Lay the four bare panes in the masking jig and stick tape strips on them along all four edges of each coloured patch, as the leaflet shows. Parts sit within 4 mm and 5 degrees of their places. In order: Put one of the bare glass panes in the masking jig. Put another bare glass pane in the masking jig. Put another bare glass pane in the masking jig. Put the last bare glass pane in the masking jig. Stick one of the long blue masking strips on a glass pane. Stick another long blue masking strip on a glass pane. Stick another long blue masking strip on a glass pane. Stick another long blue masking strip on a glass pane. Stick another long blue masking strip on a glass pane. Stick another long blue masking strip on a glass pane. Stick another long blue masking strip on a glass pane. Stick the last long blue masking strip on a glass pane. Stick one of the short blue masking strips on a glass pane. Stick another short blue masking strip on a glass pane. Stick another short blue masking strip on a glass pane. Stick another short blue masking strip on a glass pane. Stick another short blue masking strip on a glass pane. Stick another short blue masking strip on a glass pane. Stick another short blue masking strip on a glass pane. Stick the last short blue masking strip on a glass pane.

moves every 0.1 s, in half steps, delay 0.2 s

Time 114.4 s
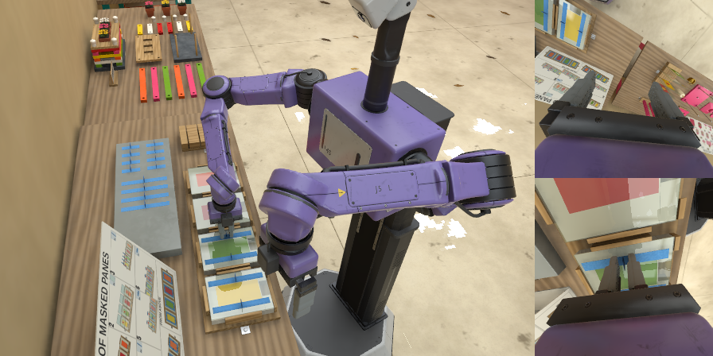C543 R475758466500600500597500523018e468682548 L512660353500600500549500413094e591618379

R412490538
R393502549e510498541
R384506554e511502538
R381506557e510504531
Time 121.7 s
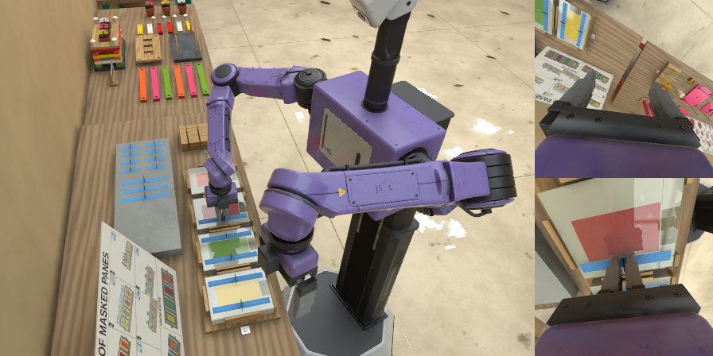C543 R471762484500600500597500524013e473683565 L512660353500600500549500413094e591618379

hold
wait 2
R500496500
R500494500
hold
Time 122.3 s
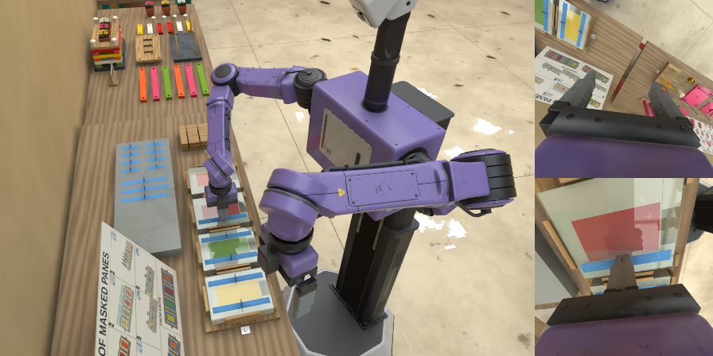C543 R471762485500600500597500523001e473683565 L512660353500600500549500413094e591618379

hold
hold
R500502500
R500504500
hold
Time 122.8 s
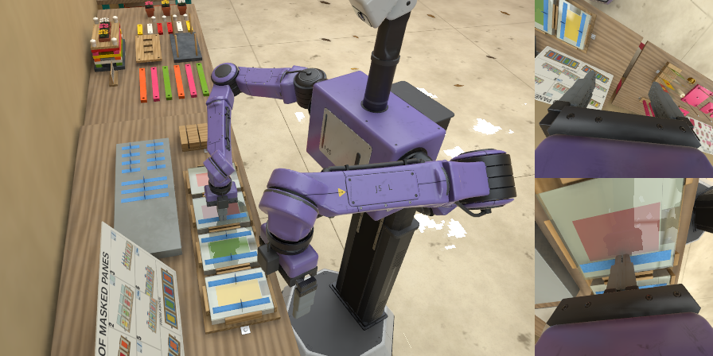C543 R471761485500600500597500523001e473683565 L512660353500600500549500413094e591618379

R500502500500500500517
hold
hold
hold
hold
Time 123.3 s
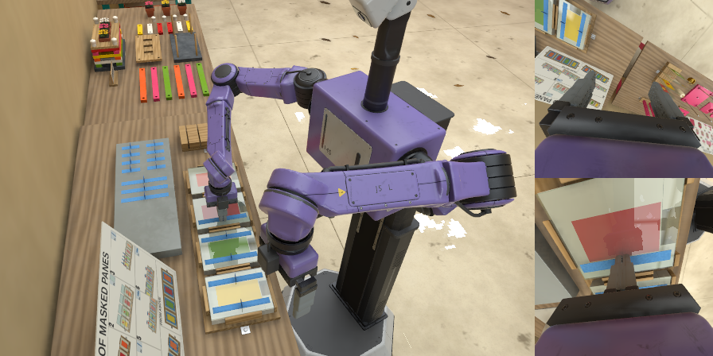C543 R471762484500600500597500523001e473683565 L512660353500600500549500413094e591618379

hold
R501496502
R501482502
R498464501
R488452505
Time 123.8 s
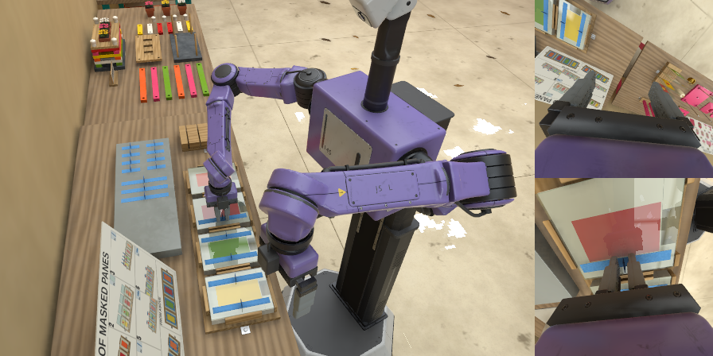C543 R471762484500600500597500523018e473683565 L512660353500600500549500413094e591618379

R474454509
R446470519
R419488528e508496516
R397500535e510504518
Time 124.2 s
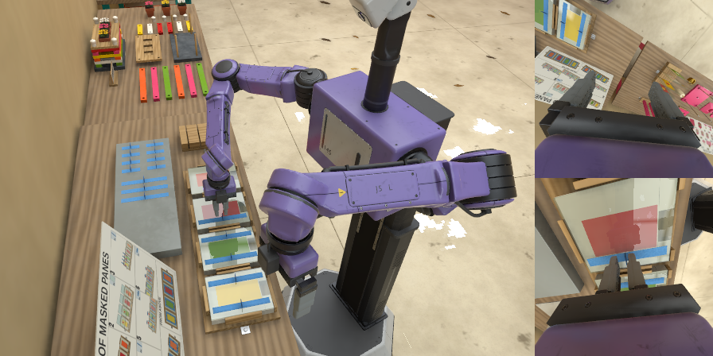C543 R469754486500600500597500524018e474679568 L512660353500600500549500413094e591618379

R385504540
R381506541
R379504542500502500500
R381504541
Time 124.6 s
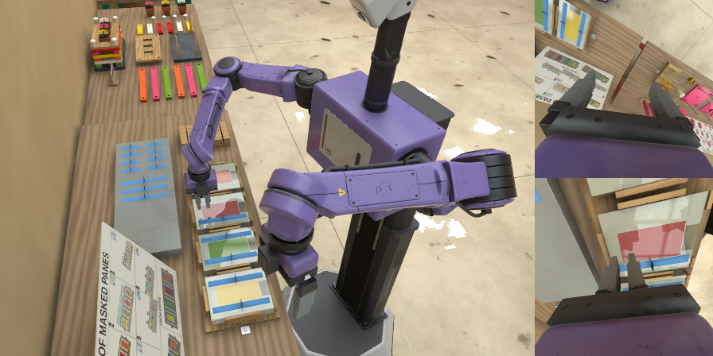C543 R451754492500600500597500524018e475679570 L512660353500600500549500413094e591618379

R381504541
R381506541e487512472
R379506542
R385508540
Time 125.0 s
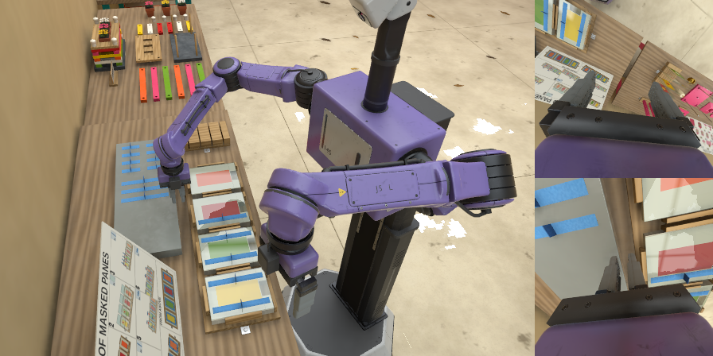C543 R432754498501600500597499523018e474679568 L512660353500600500549500413094e591618379

R396506537
R419504528
R441502520
R468500508
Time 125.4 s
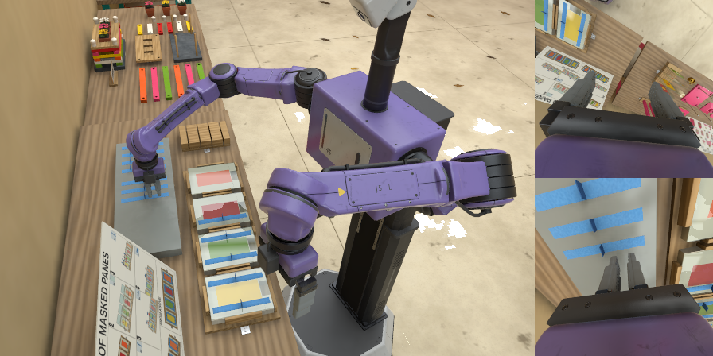C543 R410756506501600500597499523018e470681559 L512660353500600500549500413094e591618379

hold
hold
R500500500
hold
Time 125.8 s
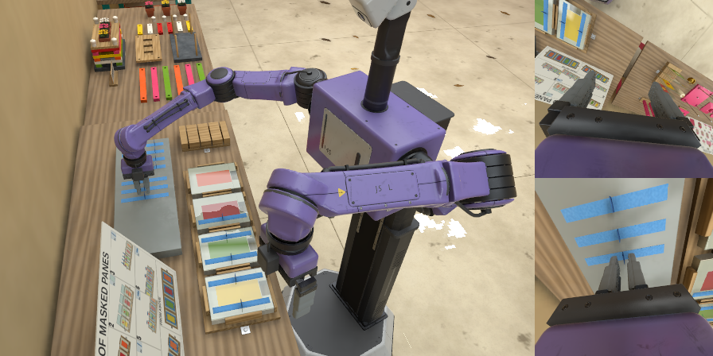C543 R404756508501600500597499523018e470682556 L512660353500600500549500413094e591618379

R500502500
R500512500
R500526500
R501534502
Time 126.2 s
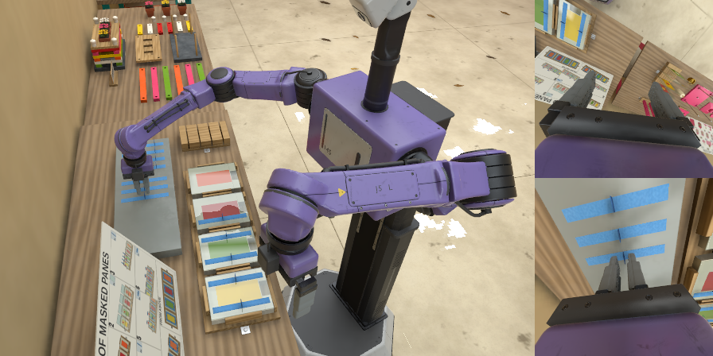C543 R404756508500600500597500523018e470682557 L512660353500600500549500413094e591618379

R501532502501500502500
R500520500
R500508500501500502482
R500502500
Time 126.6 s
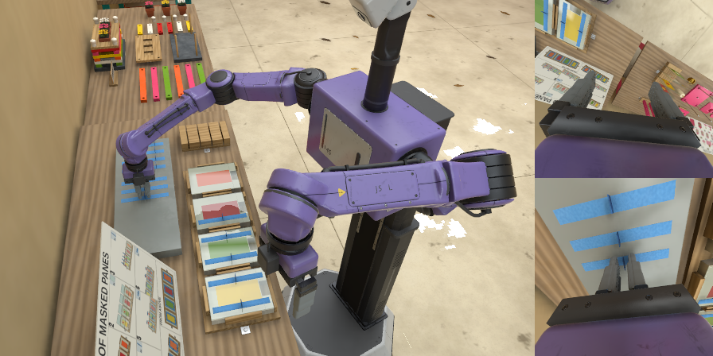C543 R404762508500600500597500523018e470684555 L512660353500600500549500413094e591618379

hold
hold
R500500500498500501500
R500498500498500507500
R500492500496500514500e511502532
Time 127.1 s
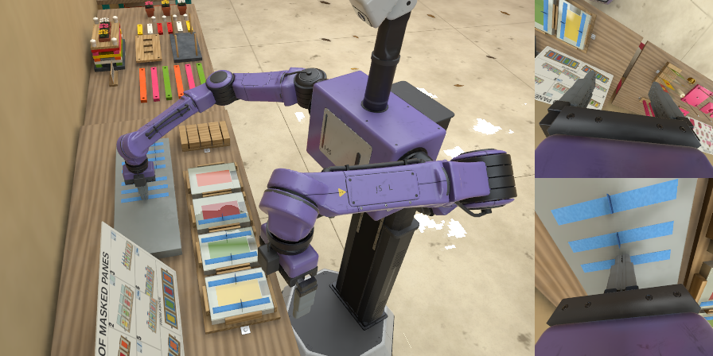C543 R404762508500600500597500523001e470684555 L512660353500600500549500413094e591618379

R500476500
R500454500498500504500
R500430500501500494500
R504414499502500490500
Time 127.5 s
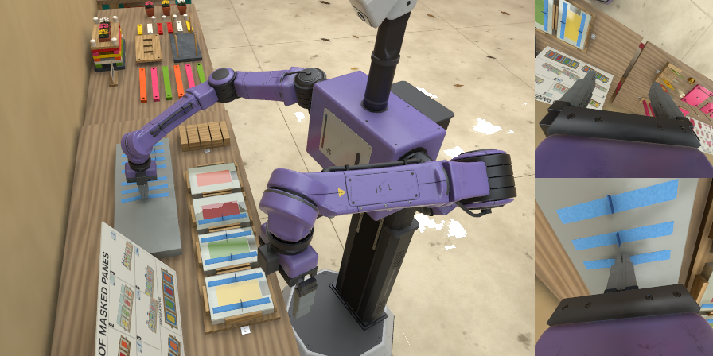C543 R404760508494600498597507523001e471684559 L512660354500600500549500413094e591618379

R522420498502500490500
R543436498502500493500
R576464497
R603482496502500496500e528490562
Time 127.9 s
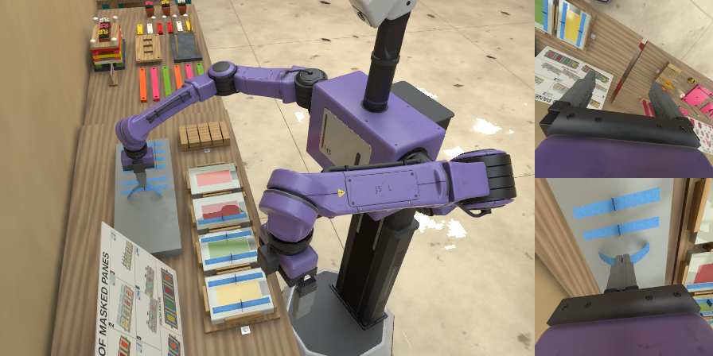C543 R407745508498600500597502523001e471677562 L512660353500600500549500413094e591618379

R623496495e535496567 Le500502500
R633498494500500497500e538500565
R634498493
R635500495
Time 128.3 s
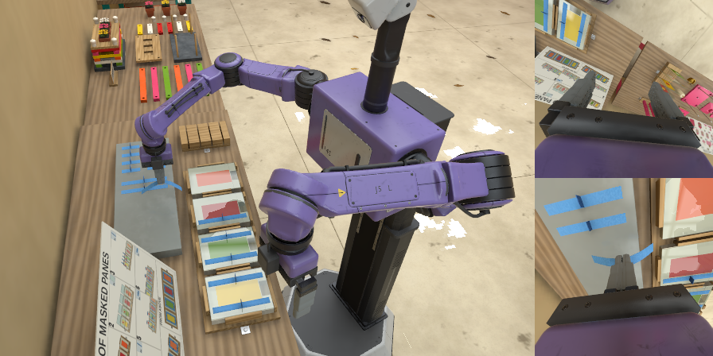C543 R426742507499600500597501523001e477676573 L512660353500600500549500413094e591618379

R635500495
R633500494
R624504494
R609512494
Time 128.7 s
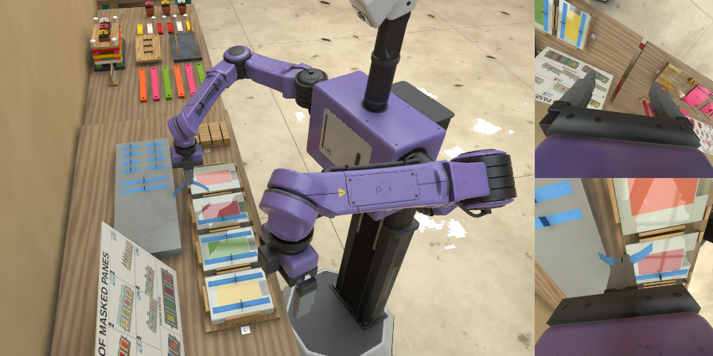C543 R450742506499600500597501523001e483674582 L512660353500600500549500413094e591618379

R580532496
R551552496
R526568500
R510572500
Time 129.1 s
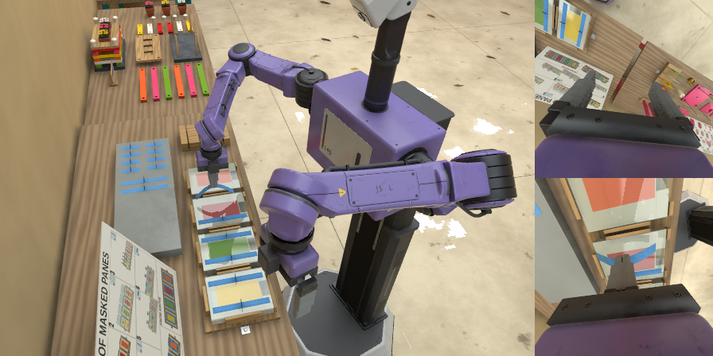C543 R465747505499600500597501523001e485675585 L512660353500600500549500413094e591618379

R501564502
R500552500
R501532502
hold
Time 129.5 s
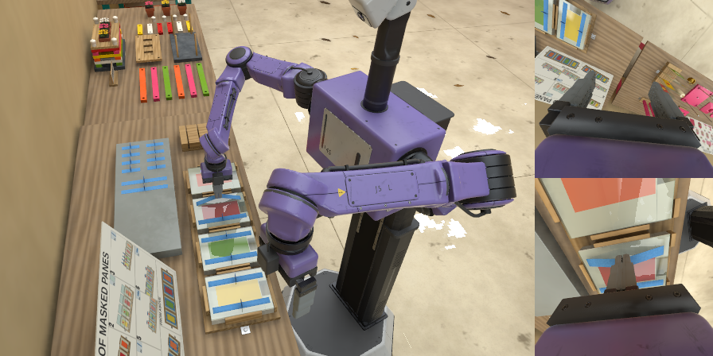C543 R466757505500600500597500523001e484677583 L512660353500600500549500413094e591618379

hold
R500500500
hold
hold
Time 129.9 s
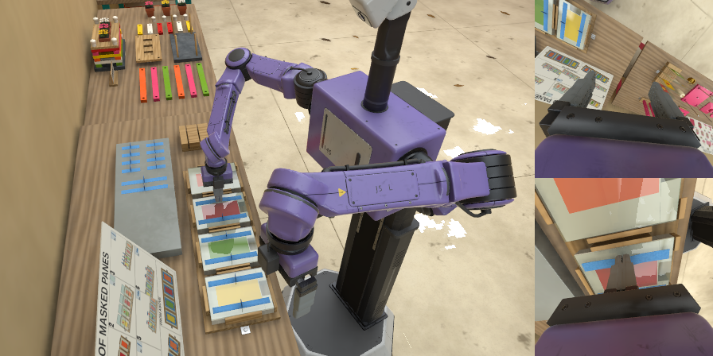C543 R466760505500600500597500523001e484678583 L512660353500600500549500413094e591618379

R500502500
R500504500
hold
R500504500e502510499
